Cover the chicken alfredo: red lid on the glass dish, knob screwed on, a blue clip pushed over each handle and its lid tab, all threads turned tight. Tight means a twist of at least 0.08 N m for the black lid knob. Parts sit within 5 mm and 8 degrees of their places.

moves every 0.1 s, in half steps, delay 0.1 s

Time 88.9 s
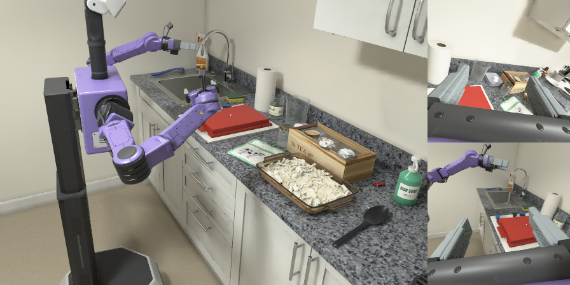C526 R490622613485507599594471516094e444641498 L485609725599507490492477403094e357640752

hold
L510494497500498502500
L528484494502492504460
L557478487505484510460
L591478481507476517465
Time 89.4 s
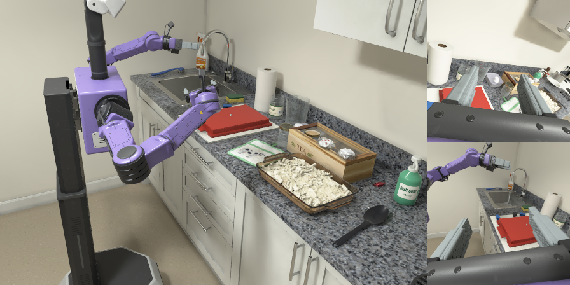C526 R490622613485507599594471516094e444641498 L489607724599509494496478403054e361633753

L613498477508470523500
L620526474508466525500
L613562477508464525500
L599590480508464525500
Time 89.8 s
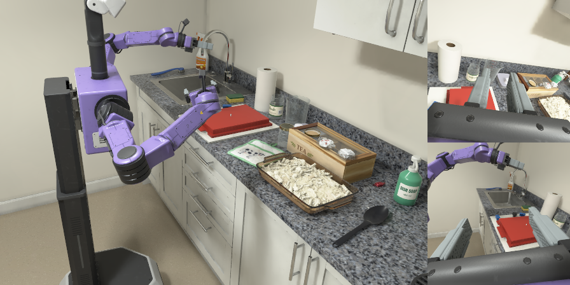C526 R490622613485507599594471516094e444641498 L505609721597522510513482402030e374614752

L581614486506464528500
L565628489504464528500
L550638494500464528500
L540642495498464528500
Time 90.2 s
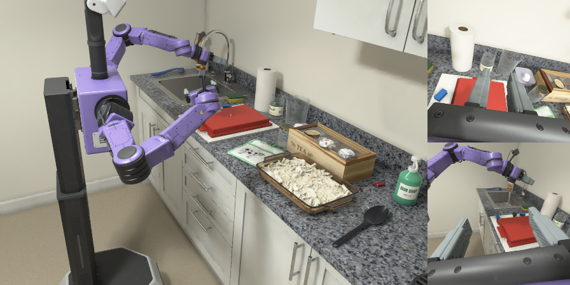C526 R490622613485507599594471516094e444641498 L519627719589536530535489407030e395601744

L530644498498466528500
L522646498496466528500
L516644499494468527500
L510642499492468525500
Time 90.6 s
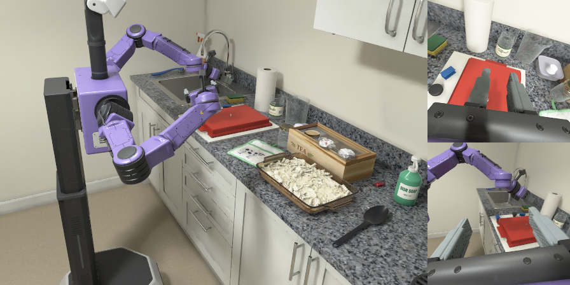C526 R490622613485507599594471516094e444641498 L524651718574550545555495416030e412600735

L506624498494474521500
L504598500495482516500
L502562500
L500530500498496504500
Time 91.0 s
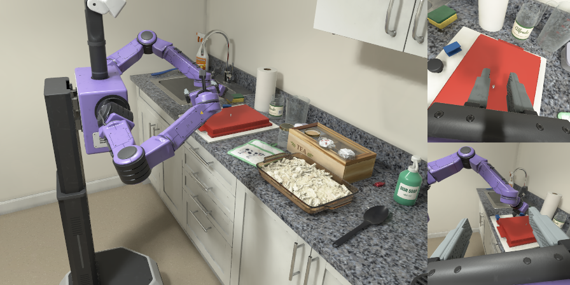C526 R490622613485507599594471516094e444641498 L526672718560560553567500425030e427606728

hold
hold
hold
L500502502
L504516504
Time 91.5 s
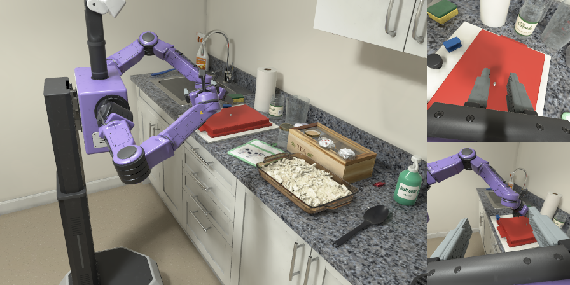C526 R490622613485507599594471516094e444641498 L526674718559560554567500426030e427607728

L509534509
L513556513
L517570515
L517572515
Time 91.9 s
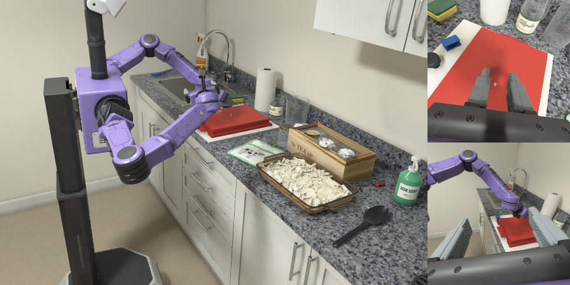C526 R490622613485507599594471516094e444641498 L527678719559560554567500426030e429609728

L517566515
L511550511
L507534509
L504518504
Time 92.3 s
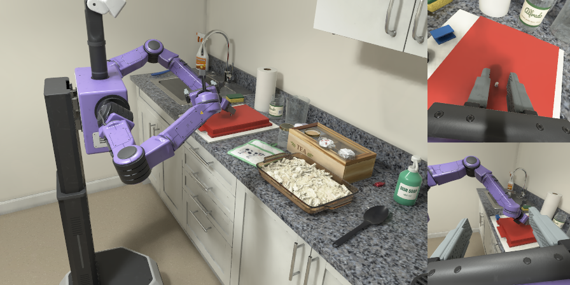C526 R490622613485507599594471516094e444641498 L530690722559560554567500426030e432616727

hold
L500502500
hold
L498500500500498500470
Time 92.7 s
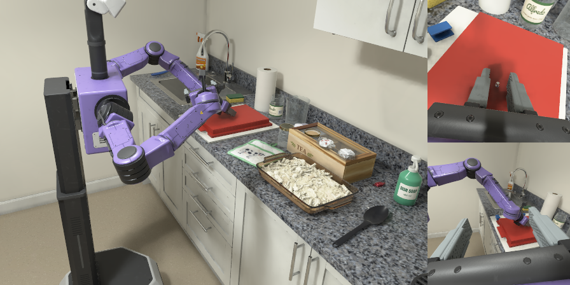C526 R490622613485507599594471516094e444641498 L530692722559560554567500426030e433618727

hold
hold
hold
hold
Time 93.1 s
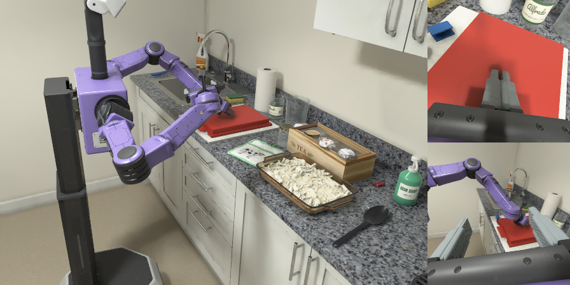C526 R490622613485507599594471516094e444641498 L530692722559560554568500426005e433618727

hold
L500480500
L500458500
L502432500
L498416498
L498394498
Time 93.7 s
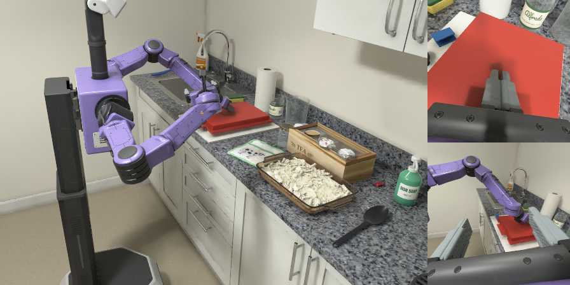C526 R490622613485507599594471516094e444641498 L530686722559561554568500426005e432615727

L498378498
L500366500
L500366500
L500386500
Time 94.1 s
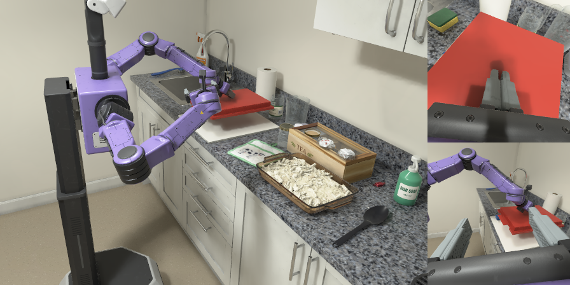C526 R490622613485507599594471516094e444641498 L530663722559561554568500426005e426604728

L498414498
L500450498
L500476500
hold
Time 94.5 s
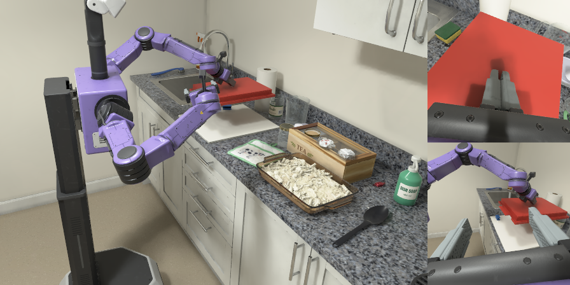C526 R490622613485507599594471516094e444641498 L530652722559560554568500426005e424601727

hold
hold
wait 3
B500500496
B500500489
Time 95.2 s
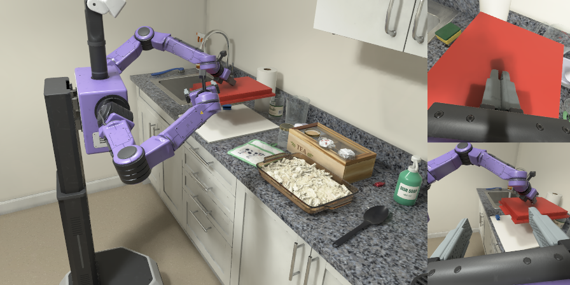C526 R490622613485507599594471516094e444641498 L530652722559560554568500426005e424600727

B500500481
B500500473
L500496494 B500500465
R498500496 B500500458
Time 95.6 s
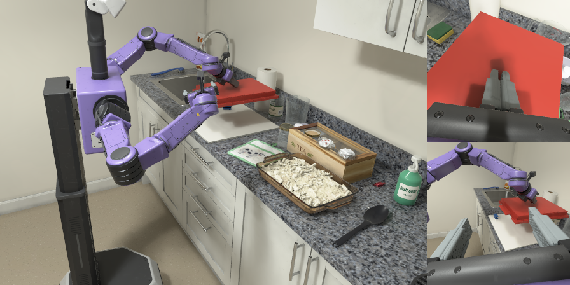C526 R490622608490507599595471512094e439641496 L535652715561560551564500423005e429600725

B500500451
L500498498 B500500445
R498498498 B500500439
L500498496500502498500 B500500434
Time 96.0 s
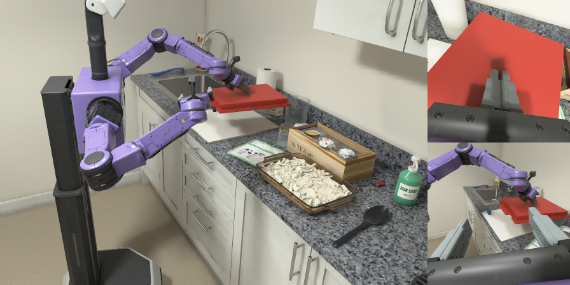C526 R487622593503507600596471499094e421642489 L547652693568560542553500415005e443600717

B500500428
R498500498 B500500424
B500500420
L498496498502500500500 B500500417
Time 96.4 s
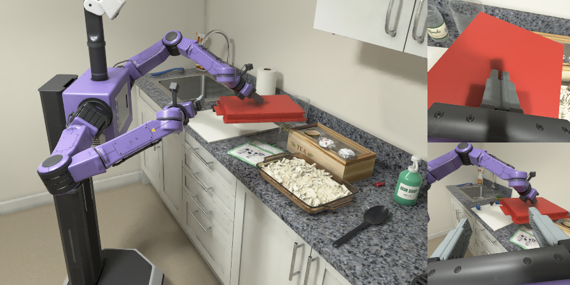C526 R480622572523507597594471479094e394642484 L559652658575560527534500406005e461601703

B500500415
B500500413
B500500412
R498498500 B500500412
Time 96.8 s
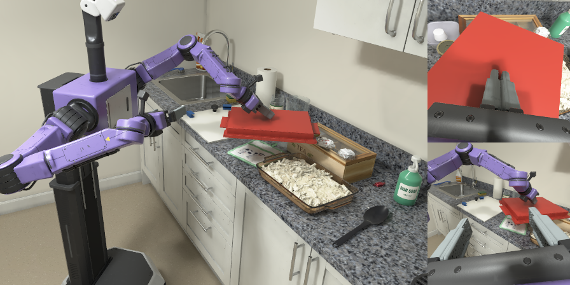C526 R466622550546507588586471457094e361642485 L563652614580560508510500401005e480600681

B500500413
B500500414
B500500416
B500500419
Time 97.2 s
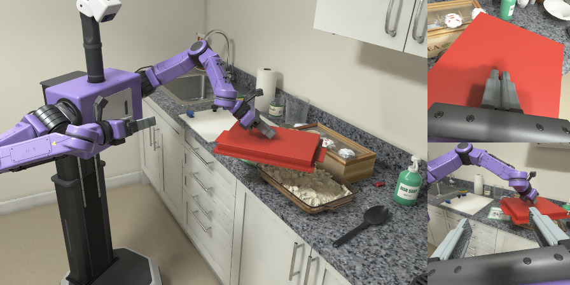C526 R446622531567507574572471437094e328642494 L556652568579560488485500401005e492600654

B500500422
B500500426
B500500431
B500500437
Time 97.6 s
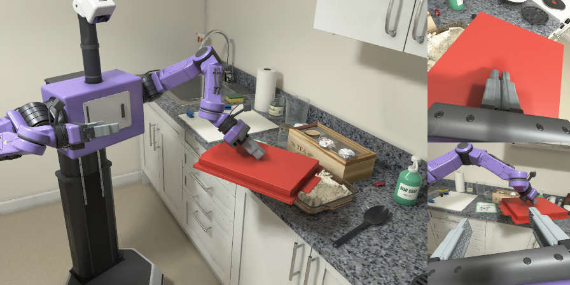C526 R422622518583507555554471421094e296642514 L538652526574560469461500408005e498600623

L500498504 B500500443
B500500449
B500500455
R502500504 B500500463
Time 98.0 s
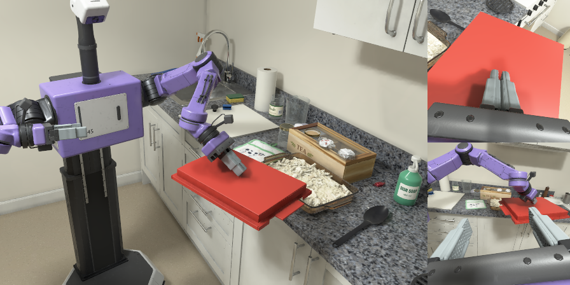C526 R405622513591507541541471413094e281642528 L521652503568560457446500416005e497600605

L500496502 B500500470
B500500478
L502498504 B500500486
R502498502 L502498506
